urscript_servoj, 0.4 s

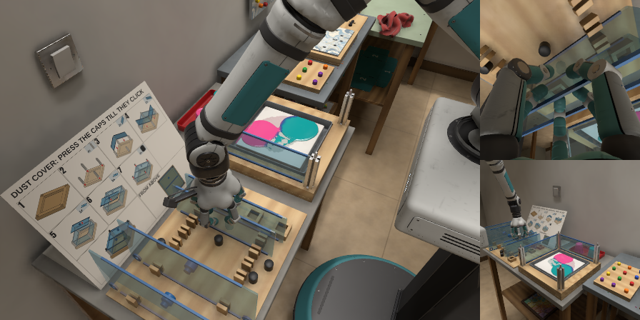R joints -31 43 104 -10 36 129, 507 237 94, 0 -13 -99, 0 -99 13, 36, tips 0 -26 147, 25 -8 146, 15 21 146, -16 21 146, -25 -8 147. Torso joints 781. Base. Camera 239 626 777, 33 -59 -73, -87 -49 0
servoj([-0.5403, 0.7578, 1.8215, -0.1821, 0.6356, 2.2585])
rq_move(197)
set_thumb([0.000, -0.026, 0.147])
set_index([0.025, -0.008, 0.146])
set_middle([0.015, 0.021, 0.146])
set_ring([-0.016, 0.021, 0.146])
set_little([-0.025, -0.008, 0.147])
set_torso([0.781])
set_base([0.000, 0.000, 0.0000])

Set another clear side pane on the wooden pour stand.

rq_move(234)
set_thumb([0.000, -0.011, 0.147])
set_index([0.026, -0.008, 0.146])
set_middle([0.009, 0.013, 0.146])
set_ring([-0.009, 0.013, 0.146])
set_base([0.000, 0.000, 0.0001])
